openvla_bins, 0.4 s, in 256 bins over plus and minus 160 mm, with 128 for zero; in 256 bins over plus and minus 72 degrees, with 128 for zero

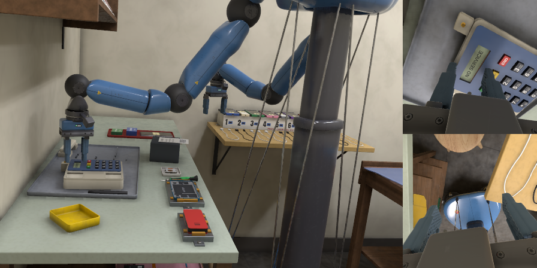R 63 -111 2026, -8 97 21, 82 -5 57, 94. L -392 74 1300, -9 97 21, 88 -2 48, 40. Base. Camera 441, 8 -97 -21

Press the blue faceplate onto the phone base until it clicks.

128 128 128 128 128 128 255 146 126 134 132 78 117 169 128 128 128
